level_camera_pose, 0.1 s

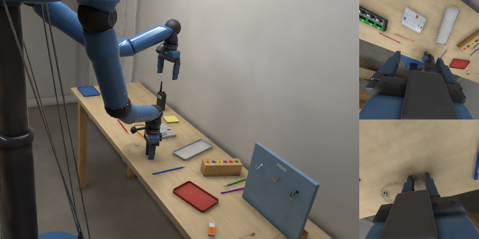R -31 900 1463, 0 100 0, 35 0 -94, 32. L 9 546 1645, 0 100 0, 71 0 -70, 94. Base. Camera 912, 5 43 90, 99 -12 0
R492725616500600500535500406032 L502637661500600500571500430094 B500500500

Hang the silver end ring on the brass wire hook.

R492725616500600499535499406032
